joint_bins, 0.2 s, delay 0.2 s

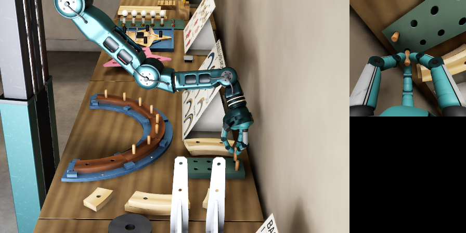R joints 3 41 58 -31 -73 -129, 639 -83 923, 0 -1 -100, -62 79 0, 8, tips 0 -13 152, 10 6 152, -11 6 152. Torso joints 743. Base. Camera 635 -1575 1788, -12 88 -45, 99 15 2

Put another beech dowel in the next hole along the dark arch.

132 103 178 122 100 128 0 128 128 128 128 128 128 128 128 128 128 128 128 128
